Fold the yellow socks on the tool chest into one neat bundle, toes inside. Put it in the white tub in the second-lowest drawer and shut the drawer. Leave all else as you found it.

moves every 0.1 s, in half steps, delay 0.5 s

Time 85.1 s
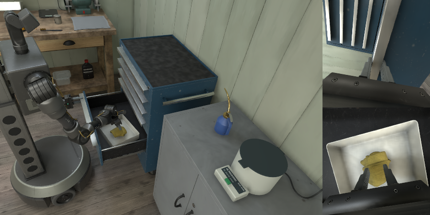C540 R449815559523596518561500421039e402758480 L371790605592500540500600500024e257750578

R519400433509502487500e458510491
R522410421509502487506e451510491
R523418412510504485500e447510493
R524424415510504485503e453506497
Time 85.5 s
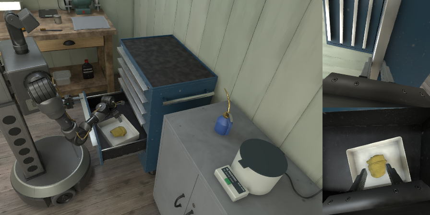C540 R449791557528594522561500421055e399759480 L371790605592500540500600500024e257750578

R520440431508502488500e464504503
R512458453504502493500e479500505
R507480476502502497500e492500502
Re499500497
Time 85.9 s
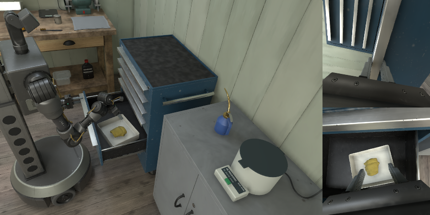C540 R453772544536589527560501420067e391760479 L371790605592500540500600500024e257750578

hold
hold
R497510512497500501495
R491522530495498504482
